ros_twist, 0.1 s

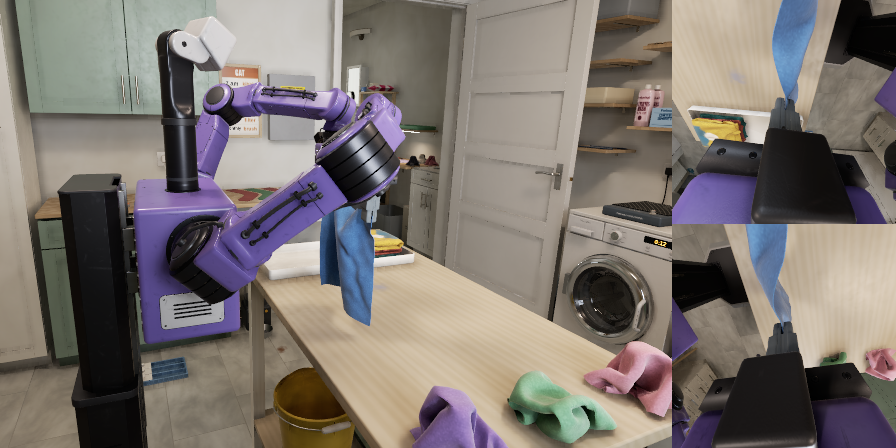R 424 -84 1133, 0 10 -99, 100 4 0, 2. L 421 106 1149, 1 1 -100, -100 6 -1, 2. Base. Camera -8 -959 1357, 37 90 -24, 93 -37 2

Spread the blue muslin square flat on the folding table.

right_twist: {linear: {x: -0.004, y: -0.005, z: 0.019}, angular: {x: -0.17, y: -0.03, z: 0.01}}
right_gripper: {position: 0.000}
left_twist: {linear: {x: -0.011, y: 0.005, z: -0.016}, angular: {x: -0.01, y: 0.00, z: 0.24}}
left_gripper: {position: 0.000}
cmd_vel: {linear: {x: 0.000, y: 0.000}, angular: {z: 0.00}}
